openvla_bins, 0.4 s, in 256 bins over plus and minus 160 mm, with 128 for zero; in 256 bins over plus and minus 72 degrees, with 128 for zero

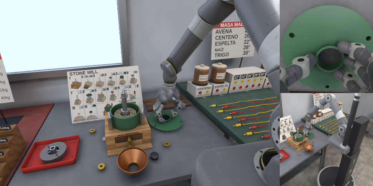R 150 126 856, 1 90 43, -98 10 -18, 51, tips 0 -31 175, 30 28 178, 0 44 178, -30 25 178. Base. Camera 533, -3 -90 -44

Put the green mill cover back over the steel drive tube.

110 78 94 128 128 128 60 128 128 128 128 128 128 128 128 128 128 128 128 128 128 128
